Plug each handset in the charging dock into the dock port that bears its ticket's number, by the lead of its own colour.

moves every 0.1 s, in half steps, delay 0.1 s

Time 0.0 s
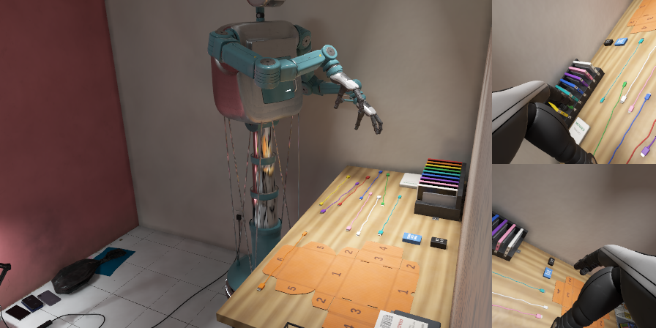C520 R597587640500600500566500425096t515488623i521606624m504606625e517547622 L640632720500600500434500575096t515512623i521394624m504394625e580587795

hold
B501497499
B503489496
B505478493
B507466489
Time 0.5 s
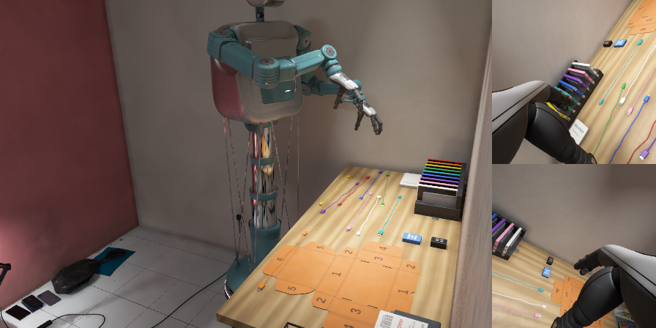C520 R595587638500600500565500424096t515488623i521606624m504606625e516547620 L639633717500600500435500576096t515512623i521394624m504394625e579587793

B509456486
B511449483
B513443481
B514439480
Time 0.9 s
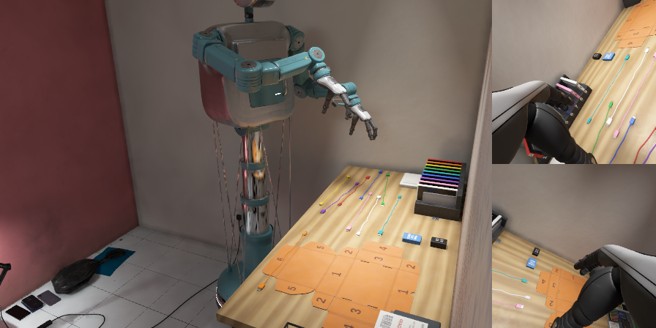C520 R578587617500600500562500421096t515488623i521606624m504606625e500547606 L625632695500600500438500579096t515512623i521394624m504394625e571587776

B514437480
B513438480
B513440480
B512444481
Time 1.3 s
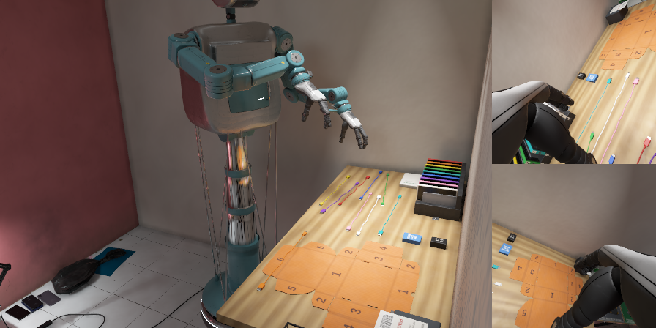C520 R554587590500600500557500418096t515488623i521606624m504606625e476547584 L606632664500600500443500582096t515512623i521394624m504394625e557587749

B511450483
B509457486
B507466489
B505477492
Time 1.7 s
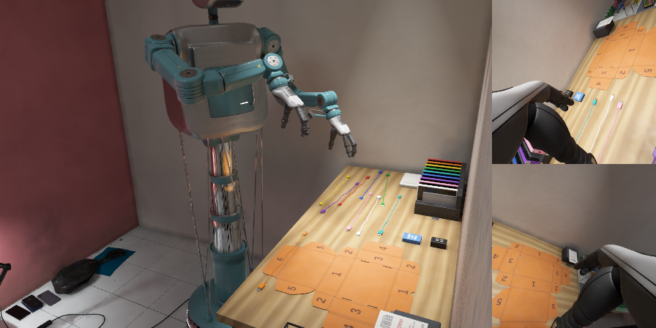C520 R534587571500600500553500415096t515488623i521606624m504606625e455547568 L590632642500600500447500585096t515512623i521394624m504394625e544587728

B503489496
hold
hold
hold
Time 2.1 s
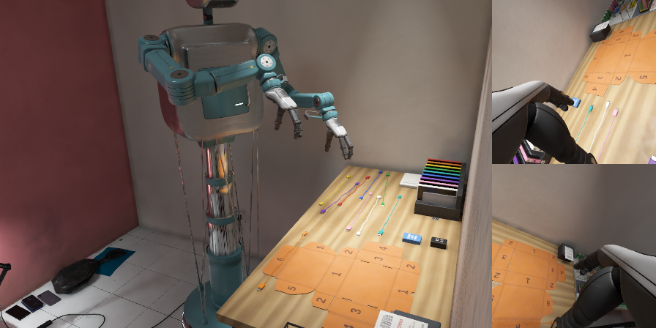C520 R530587567500600500552500414096t515488623i521606624m504606625e448547563 L587632638500600500448500586096t515512623i521394624m504394625e541587723

hold
hold
hold
hold
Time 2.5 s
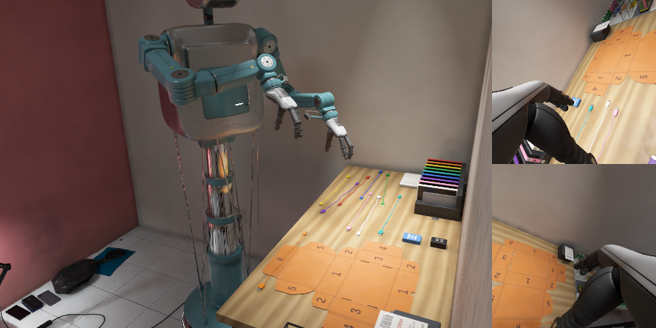C520 R530587567500600500552500414096t515488623i521606624m504606625e449547563 L587632638500600500448500586096t515512623i521394624m504394625e541587723

hold
hold
hold
R501498498498498499500
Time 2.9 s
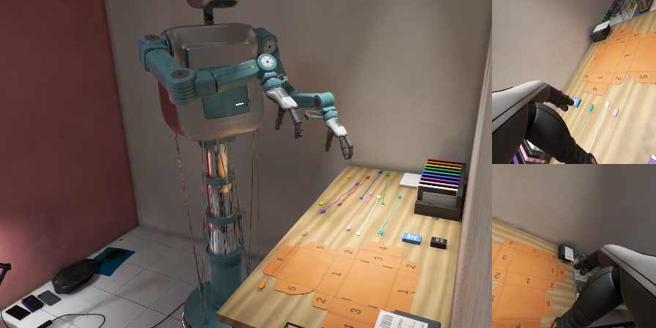C520 R530587567500600500552500414096t515488623i521606624m504606625e449547563 L587632638500600500448500586096t515512623i521394624m504394625e541587723

R506492489493494496500
R511482470483486493500
R517466450470476489500
R523446435457464486500
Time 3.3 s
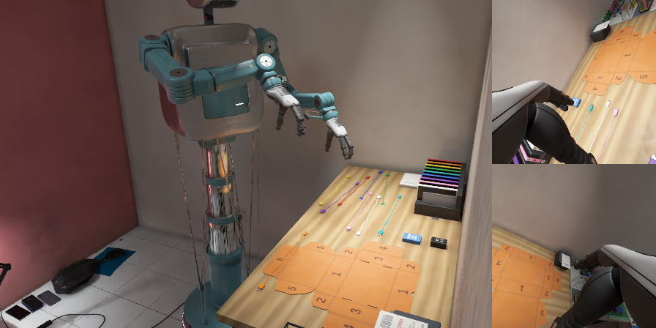C520 R533583561506599488560487421096t515488623i521606624m504606625e446545561 L587632638500600500448500586096t515512623i521394624m504394625e541587723

R526428425441454487500
R524408425429446489500
R519392431415440493500
R511380445402436500500
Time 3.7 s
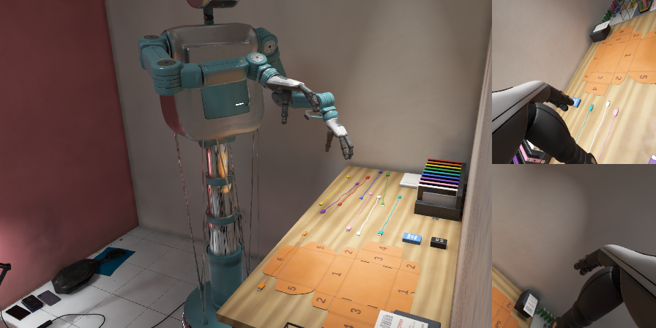C520 R538567546522585453578456457096t515488623i521606624m504606625e440539557 L587632638500600500448500586096t515512623i521394624m504394625e541587723

R506374467392436506500
R505370491385436512500
R506368514376440516500
R508368536373446518500
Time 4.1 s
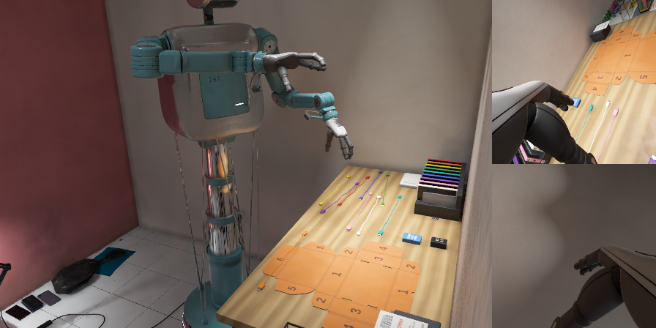C520 R541533540554523419582464545096t515488623i521606624m504606625e425522551 L587632638500600500448500586096t515512623i521394624m504394625e541587723

R510378550377454519500e473416504
R509398555387462517500e484420509
R506424548404470515500e489432512
R503446538423478513500
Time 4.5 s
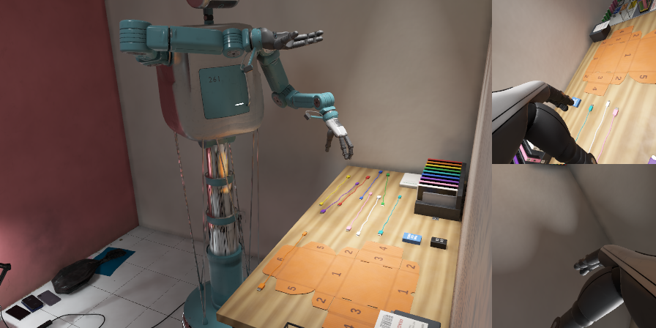C520 R543511550575474439566520572096t515488623i521606624m504606625e421509552 L587632638500600500448500586096t515512623i521394624m504394625e541587723

R499464527445484509500
R499480515468492505500
R499492506486496501500
hold
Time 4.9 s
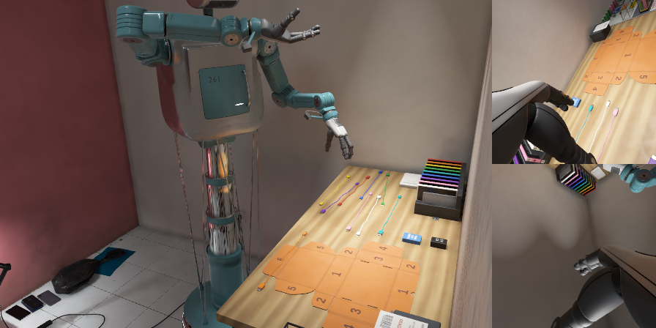C520 R544504556582460459557549566096t515488623i521606624m504606625e419501554 L587632638500600500448500586096t515512623i521394624m504394625e541587723

R500502500500500500500
hold
hold
R500500500497500501500
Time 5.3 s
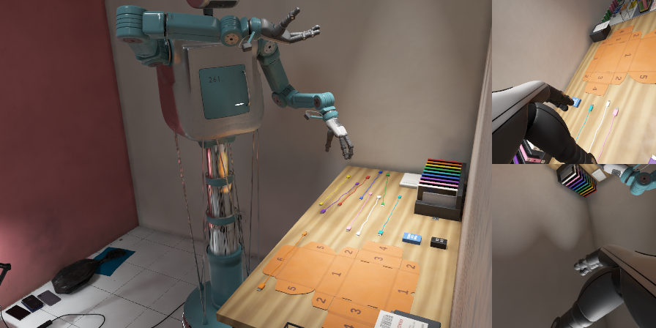C520 R544504556582460459557549566096t515488623i521606624m504606625e419501554 L587632638500600500448500586096t515512623i521394624m504394625e541587723

R494498503486496504500
R487498507466492509500
R476500510446488517500
R464504508427484522500
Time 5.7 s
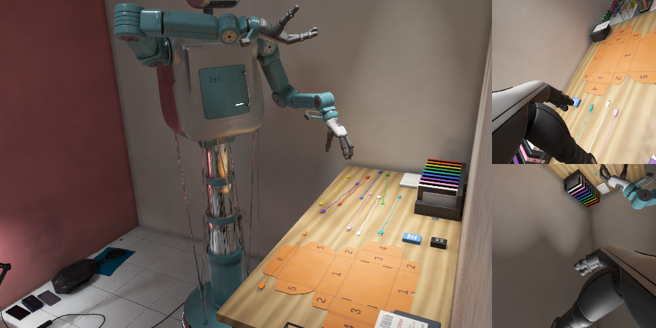C520 R542504557585457469552562558096t515488623i521606624m504606625e418499555 L587632638500600500448500586096t515512623i521394624m504394625e541587723

R451514503411482527500
R438524490398480534500
R424532473391480544500
R408538451386482553500e439466526
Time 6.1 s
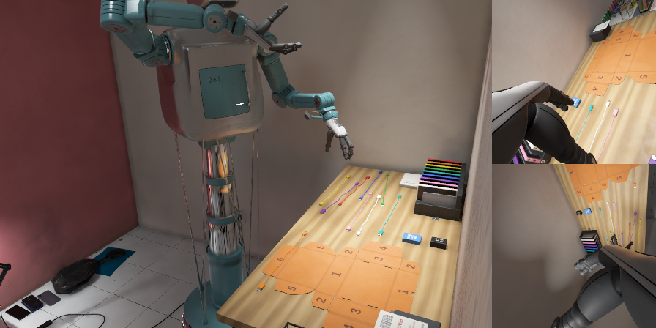C520 R531508558595470508529595508096t515488623i521606624m504606625e408492557 L587632638500600500448500586096t515512623i521394624m504394625e541587723

R393536429385486559500e438470528
R380530411391490564500e437476530
R367518400401494567500
R359506398412500569500
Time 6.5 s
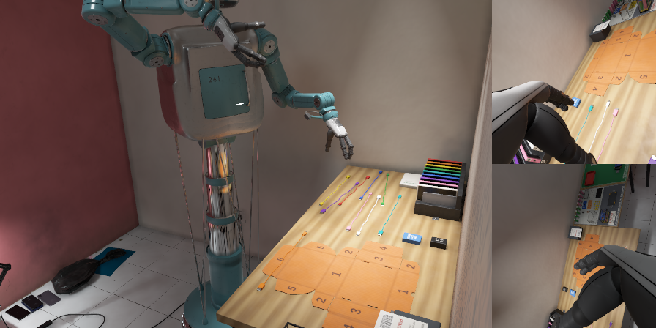C520 R503518540592535518488568428096t515488623i521606624m504606625e391486565 L587632638500600500448500586096t515512623i521394624m504394625e541587723

R360490405422506565500
R368480416436510561500
R383476434451512553500
R405478449464514542500e473504513
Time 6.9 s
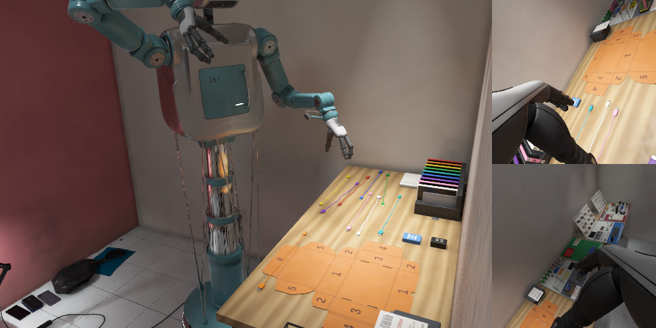C520 R474516521568572487465516408096t515488623i521606624m504606625e381484571 L587632638500600500448500586096t515512623i521394624m504394625e541587723

R432482466476512528500
R464488483487506516500
hold
R500500500
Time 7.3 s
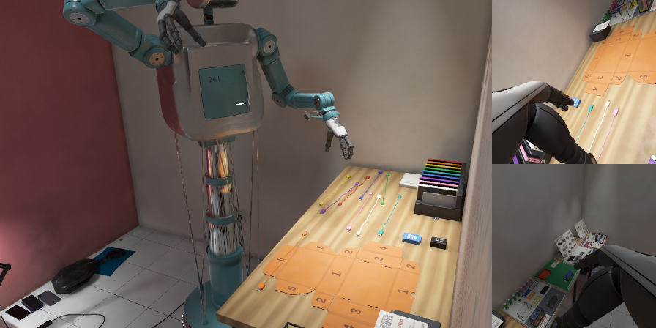C520 R464514516556579475459500409096t515488623i521606624m504606625e378485572 L587632638500600500448500586096t515512623i521394624m504394625e541587723

hold
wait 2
L503496490497502496500
L511490467493506487500
L519478438487510473500
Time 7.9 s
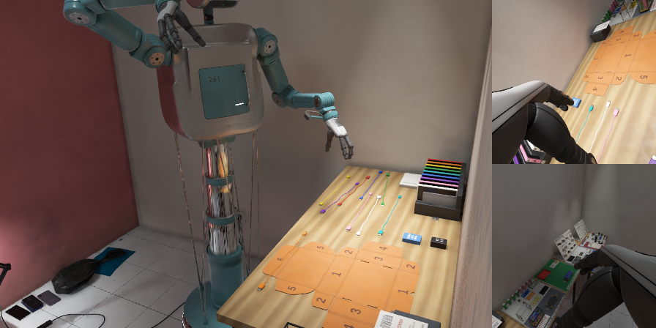C520 R464514516556579475459500409096t515488623i521606624m504606625e378485572 L587632638501600499449501586096t515512623i521394624m504394625e541587722

L527458406480516460500
L528434375474522447500
L522404351468528433500
L508372332463534419500
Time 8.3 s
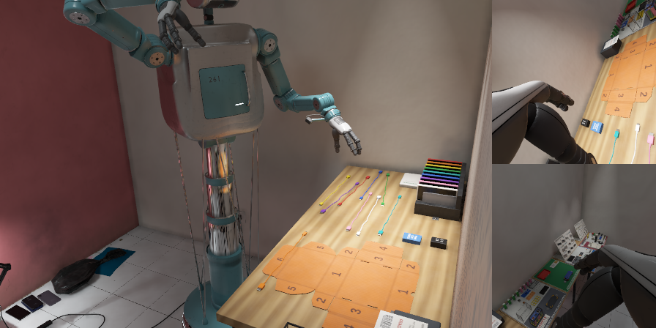C520 R464514516556579475459500409096t515488623i521606624m504606625e378485572 L594621614532593481466530589096t515512623i521394624m504394625e543592708

L484338322460536409500
L454314322459538402500e518504389
L423306333462540396500e525492389
L394316353467538392500e527484394
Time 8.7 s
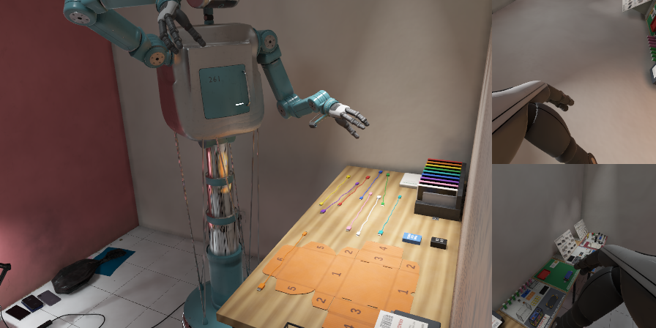C520 R464514516556579475459500409096t515488623i521606624m504606625e378485572 L590584576571546447521558579096t515512623i521394624m504394625e547593686

L373338376470534394500e523476401
L359364398476532397500
L355390419479530403500
L362416440481526413500
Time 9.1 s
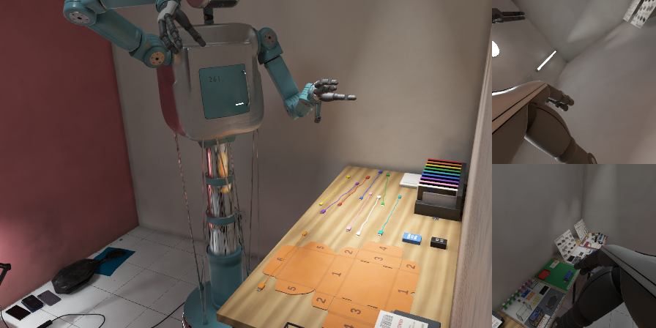C520 R464514516556579475459500409096t515488623i521606624m504606625e378485572 L568552552569486429570538560096t515512623i521394624m504394625e550589670

L378440458484522428500
L402462471488518442500
L434478483492512460500
L466490491495506479500
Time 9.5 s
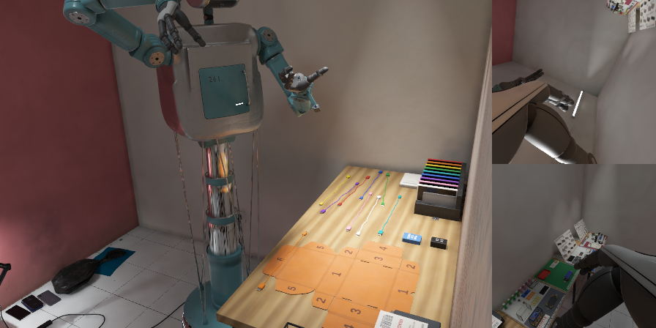C520 R464514516556579475459500409096t515488623i521606624m504606625e378485572 L539536542535445424590497544096t515512623i521394624m504394625e554582657

L488496498499504493500
hold
hold
hold
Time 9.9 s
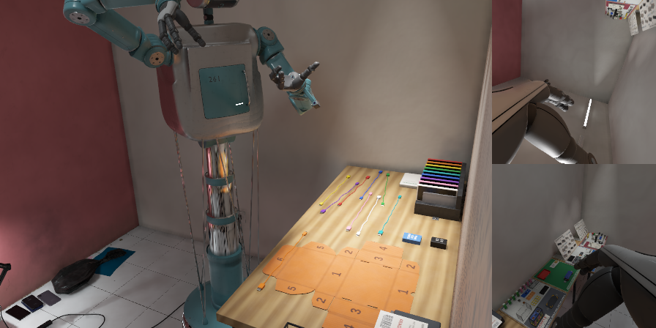C520 R464514516556579475459500409096t515488623i521606624m504606625e378485572 L536535541530442424590492542096t515512623i521394624m504394625e554581656

hold
Le494506499
L494498499499500497500
R500500500 L472490497496504486500
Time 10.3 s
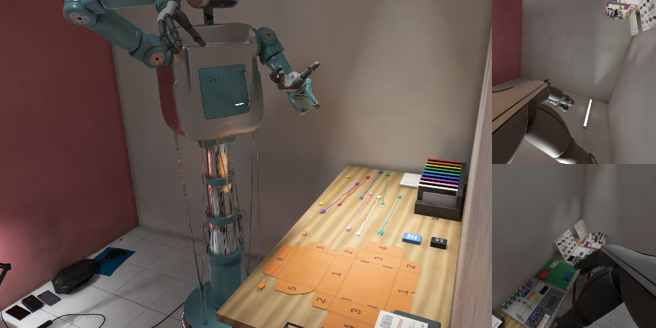C520 R464514516556579475459500409096t515488623i521606624m504606625e378485572 L536535541530442424590491542096t515512623i521394624m504394625e554581656

L438478492490510468500
L404472490485518447500
L371476491480524426500e504460450
L349490495476528408500e502450440
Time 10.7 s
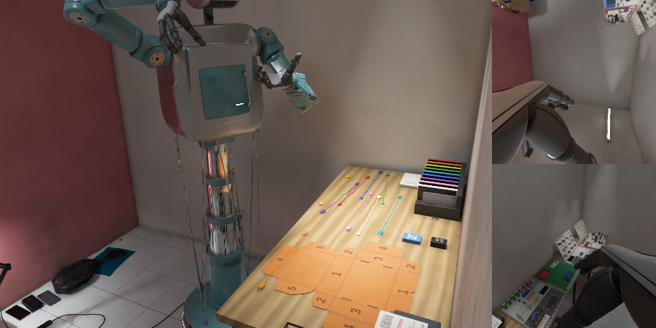C520 R464514516556579475459500409096t515488623i521606624m504606625e378485572 L519530540504431428588469535096t515512623i521394624m504394625e555578651

L337512500473530393500e503436434
L344542503471530380500e506422433
L371570504468530368500e502412433
L415594498468526359500e500406436
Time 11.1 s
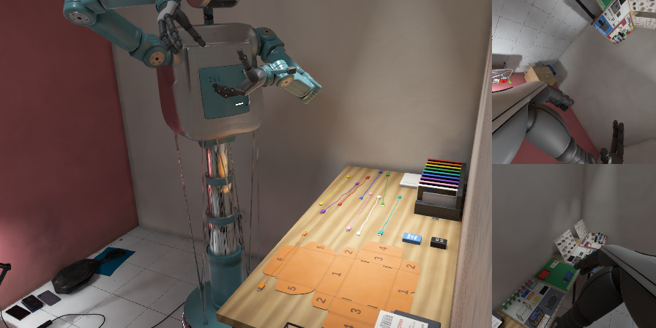C520 R464514516556579475459500409096t515488623i521606624m504606625e378485572 L484536540436444448546417532096t515512623i521394624m504394625e555565638

L467602485470520355500e495400441
L520594470472512356500e490398450
L567568459474504362500e486400459
L597534454477498372500e483408468
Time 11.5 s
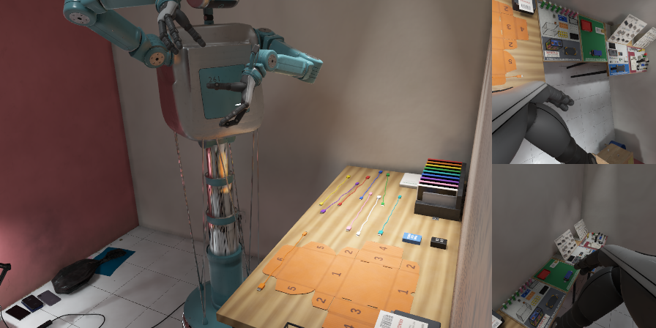C520 R464514516556579475459500409096t515488623i521606624m504606625e378485572 L479559537410524463460423550096t515512623i521394624m504394625e554545626

L610500454479492387500e484418478
L605476460480488406500e483430482
L587464469485488426500e485448490
L562466481489490449500e489464494
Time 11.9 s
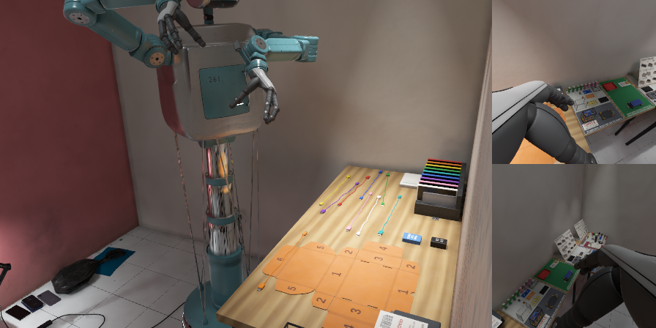C520 R464514516556579475459500409096t515488623i521606624m504606625e378485572 L503561527453574451417482553096t515512623i521394624m504394625e551528621

L534478491493494471500
L511492497
hold
hold
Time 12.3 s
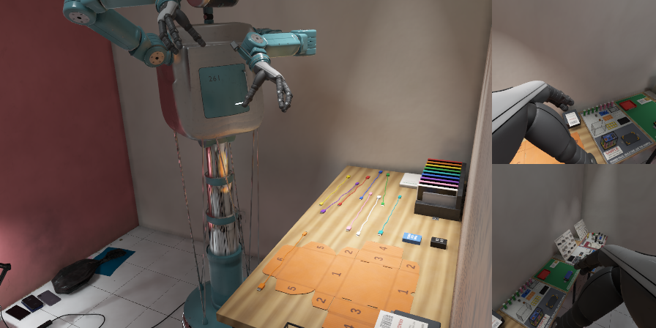C520 R464514516556579475459500409096t515488623i521606624m504606625e378484572 L510557525469579447414500551096t515512623i521394624m504394625e550522620

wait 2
R500502500e501506498 L500502500e500500500
R500506500e500518496 L500508500e500504500
R500514500e500528491 L500514500e500510500
R500520500e501536489 L500520500e500516500
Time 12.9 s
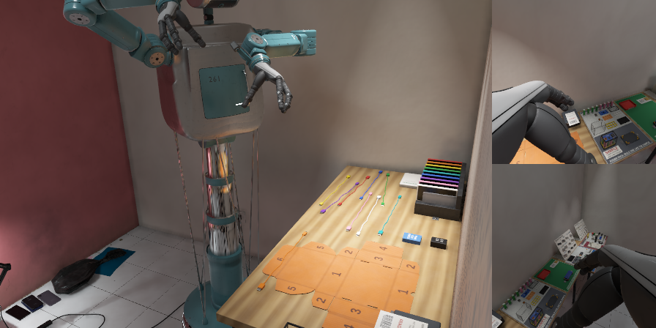C520 R464514516556579475459500409096t515488623i521606624m504606625e378486571 L510557525469579447414500551096t515512623i521394624m504394625e550523620

R500526500e501542489 L500524500e501522498
R500534500e501550489 L500532500e501530498
R501540498e501554489 L500538500e501534498
R501546498e501556489 L500546500e501538498
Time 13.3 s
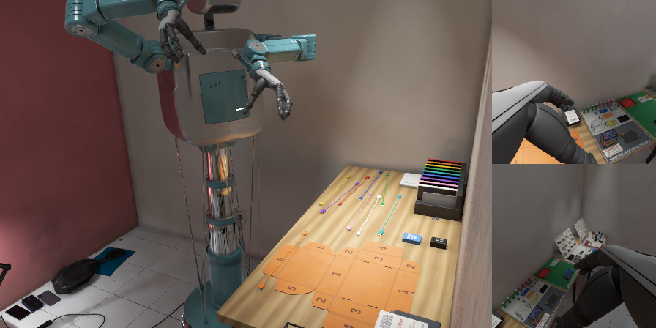C520 R464520516556579475459500409096t515488623i521606624m504606625e378495569 L510563525469579447414500551096t515512623i521394624m504394625e550527620

R500550500e499558488 L501552498e501542498
R498544499e500554491 L500546500e501540498
R500542500e502550492 L500542500e502538496
R500540500e501548494 L500538500e502538496
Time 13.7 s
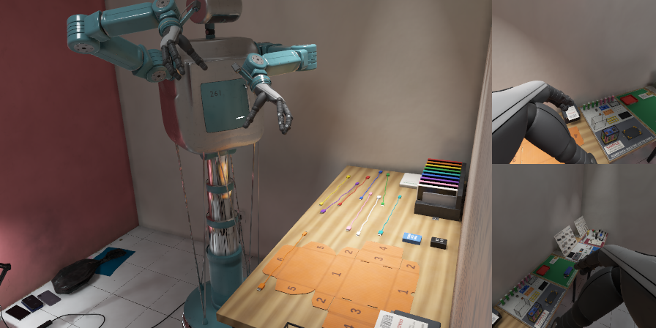C520 R464530516556579475459500409096t515488623i521606624m504606625e378507567 L510573525469579447414500551096t515512623i521394624m504394625e550536619

R500540500e501548494 L500540500e502538496
R500540500e502550492 L500540500e502538496
R500538500e502548492 L502538501e502538496
R500538500e503544495 L502536501e502536496
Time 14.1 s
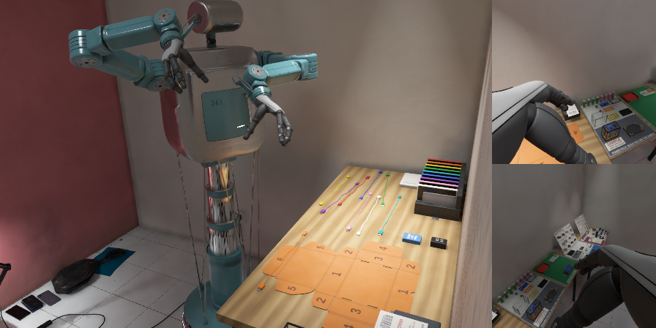C520 R464539516556579475459500409096t515488623i521606624m504606625e378517566 L510582525469579447414500551096t515512623i521394624m504394625e551544619

R500540500e503546495 L500540500e502538496
R501540498e504548493 L500542500e502540496
R501540498e504546493 L501540498e503538495
R500542500e502548492 L501542498e503540495
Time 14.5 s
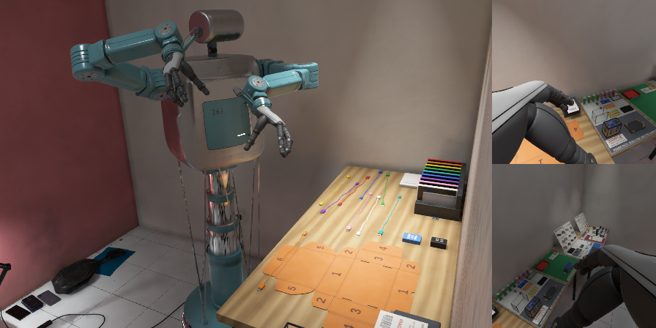C520 R464547516556579475459500409096t515488623i521606624m504606625e378527564 L510590525469579447414500551096t515512623i521394624m504394625e552552618

R500538500e502546492 L500540500e503538495
R500534500e504542493 L500534500e503534495
R500536500e503542495 L500534500e503536495
R500540500e502546492 L500538500e506538494
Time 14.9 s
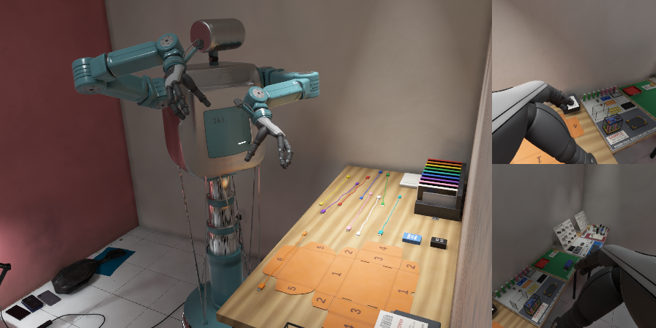C520 R465556516556579475459500409096t515488623i521606624m504606625e378539562 L510599525469579447414500551096t515512623i521394624m504394625e553562617

R500540500e502546492 L500540500e503540495
R501534498e504540493 L500534500e503534495
R501534498e504540493 L500536500e503534495
R500536500502500501500e504540493 L500536500e504534493
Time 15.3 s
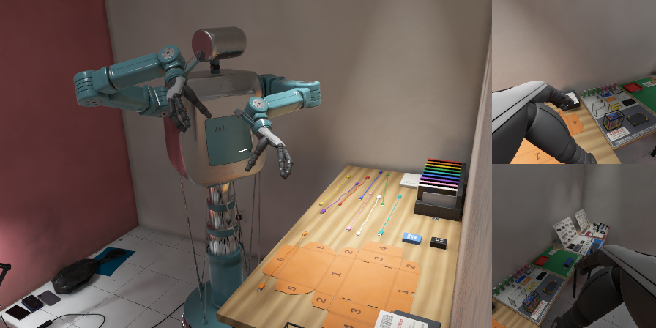C520 R465563515556579475459500409096t515488623i521606624m504606625e379546561 L510606525469579447414500551096t515512623i521394624m504394625e553568616

R500538500e504544493 L500538500e506538494
R500542500e502550492 L500542500e506542492
R500544500e503552490 L501542498e506544492
R500542500e503550490 L501542498e506542492
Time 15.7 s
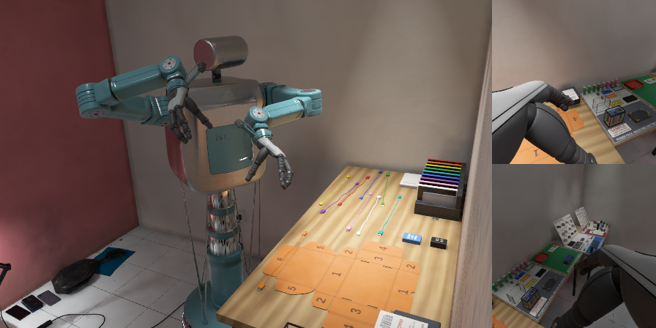C520 R465573515556579475459501409096t515488623i521606624m504606625e379559559 L510616525469579447414500551096t515512623i521394624m504394625e555579615

R500542500e503550490 L500542500e506540492
R500542500e503550490 L500544500e506542492
R501540498e503548490 L500540500e506540492
R501540498e503548490 L500540500502500501500e506540492
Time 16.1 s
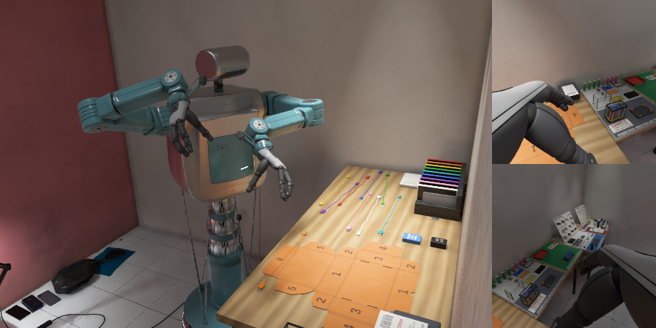C520 R465582515556579475459501409096t515488623i521606624m504606625e380569557 L510625525469579447414500551096t515512623i521394624m504394625e556587613

R500540500e503546490 L500540500e506540492
R500534500e502542492 L500534500e506536492
R500536500e502542492 L500534500e507536490
R500542500e503550490 L500542500e508542489
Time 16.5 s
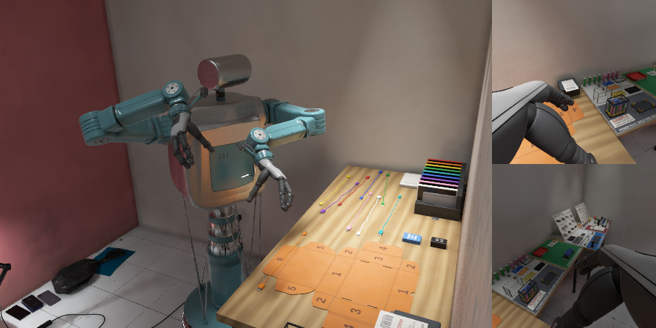C520 R465589515556579475459501409096t515488623i521606624m504606625e380576556 L510632525468579447414499551096t515512623i521394624m504394625e558593612

R500546500e505556487 L500546500e508546489
R500544500e505554487 L500544500e508544489
R500544500e504552488 L500544500e508544489
R500544500e505552487 L500544500e508544489
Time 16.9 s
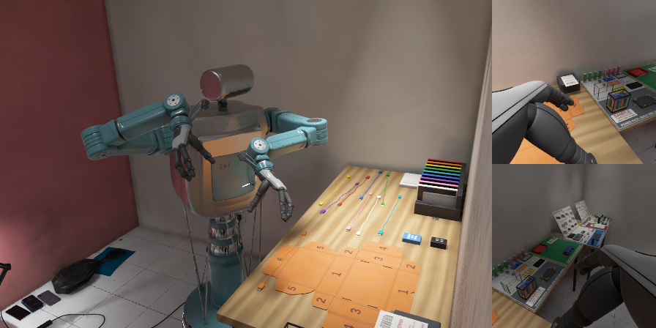C520 R465598515556579475459501409096t515488623i521606624m504606625e381588553 L510641525468579447414499551096t515512623i521394624m504394625e559602610

R500540500e505550487 L500540500e508540489
R500538500e505550487 L500538500e508538489
R499538502e505550487 L499540502e507540488
R499536502e505548487 L500536500e507536488
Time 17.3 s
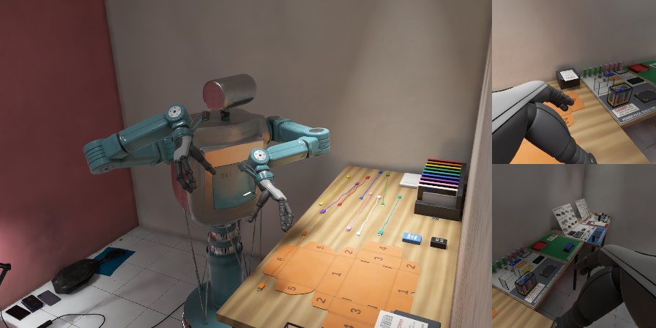C520 R465606515556579475459501409096t515488623i521606624m504606625e381598551 L510650525468579447414499551096t515512623i521394624m504394625e561611607

R499530502e507544488 L500528500498500499500e507532488
R499522502e509540487 L500522500e507528488
R500514500498500499500e508530489 L499514502e505518491
R500508500e508516493 L499508502
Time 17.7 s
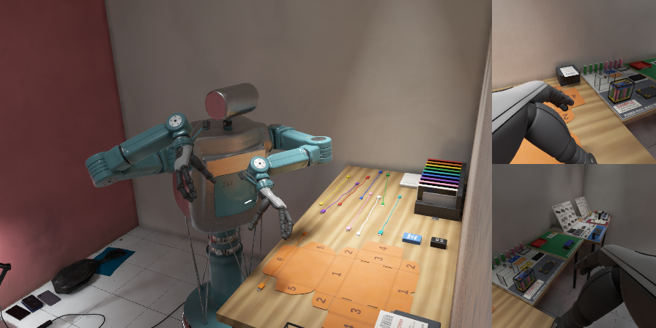C520 R464613516556579475459501409096t515488623i521606624m504606625e383610547 L510656525469579447414500550096t515512623i521394624m504394625e563619604

R499502502e501506498 L499500502
Re501504498
hold
hold
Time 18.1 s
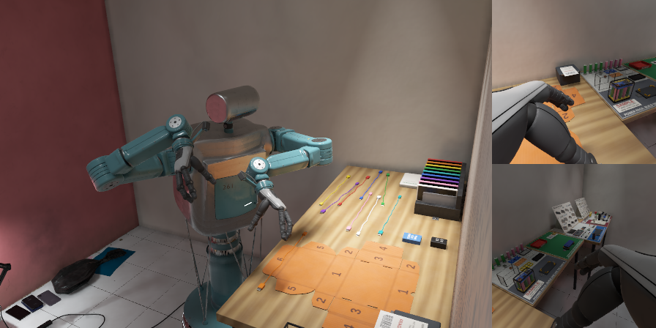C520 R464613516556578474459500409096t515488623i521606624m504606625e383610547 L510656526469579447414500550096t515512623i521394624m504394625e563619604

hold
R500506500e505508496 L500506500
R502520496502500501500e516534483 L501520498e503512495
R503538495e524562472 L502538496502500501500e506524489
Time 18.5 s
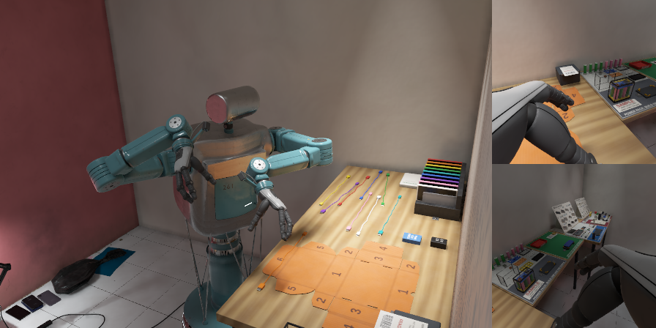C520 R464614516556579474459500409096t515488623i521606624m504606625e384611547 L510657525469579447414500551096t515512623i521394624m504394625e563620604

R502546496e525574470 L502546496e507536486
R500540500e524568472 L500542500e507536486
R498526504e520552479 L499526502498500499500e506522489
R498510504e516526488 L498508504
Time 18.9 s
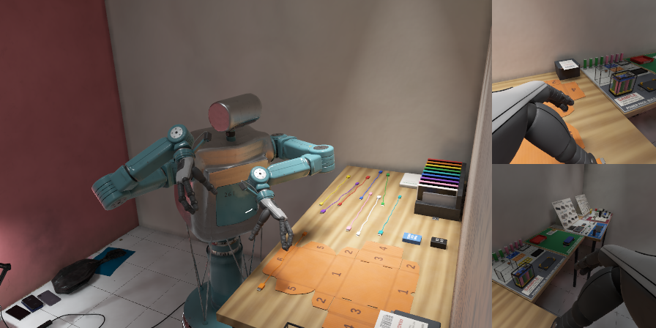C520 R465622515556579475459501409096t515488623i521606624m504606625e389625541 L510665525468579447414499550096t515512623i521394624m504394625e565626602

R498500504e507510495
hold
hold
hold
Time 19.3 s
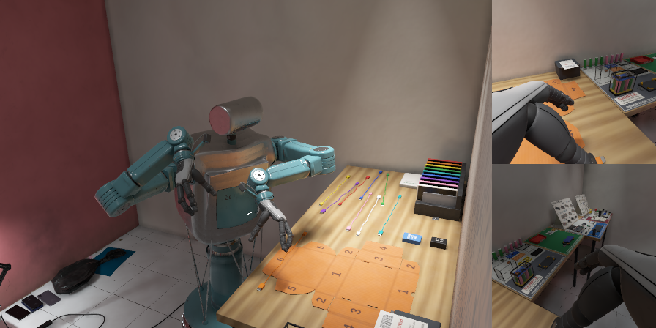C520 R464623516556579475459500409096t515488623i521606624m504606625e390629539 L510666526469579447414500551096t515512623i521394624m504394625e565627601

hold
Li499500500m500509500
Li497500500m500530494
Li495500500m501553474
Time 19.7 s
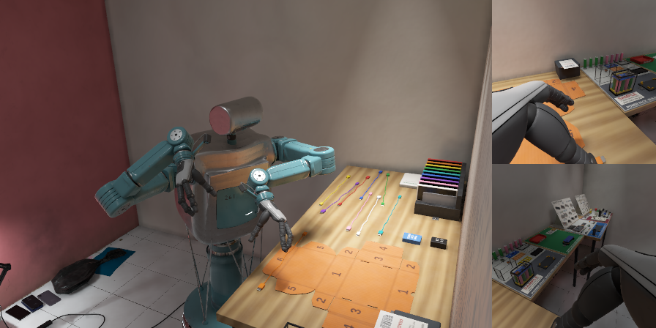C520 R464623516556579475459501409096t515488623i521606624m504606625e390629539 L510666525469579447414500551096t515512623i521394624m504398625e565627601

R500500500498500499500 Li495500500m502552453
Lm501533456
hold
Lm501502491
